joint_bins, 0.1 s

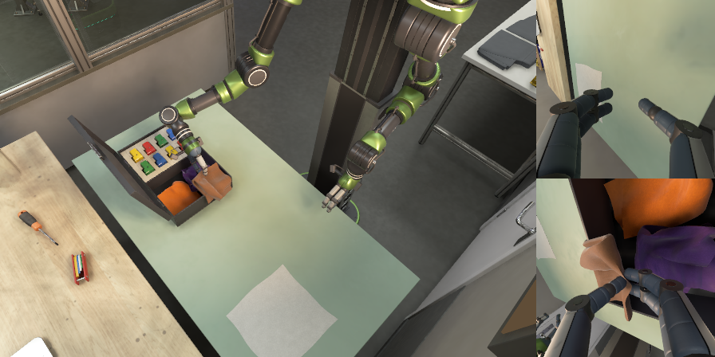R joints 19 17 59 66 -100 73, 527 -200 955, 0 50 -87, -7 -86 -50, 0, tips 0 -7 144, 12 7 145, -12 8 145. L joints 6 -42 124 0 -79 -6, 285 232 977, 67 0 -74, -74 0 -67, 35, tips 0 27 146, 12 -26 147, -12 -25 147. Torso joints 841. Base. Camera 897 515 2084, -39 -39 -83, -73 68 3

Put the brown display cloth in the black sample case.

128 129 127 128 128 127 1 128 128 128 128 128 128 128 128 128 128 128 128 128 128 128 71 128 128 128 128 128 128 128 128 128 128 128 128 128
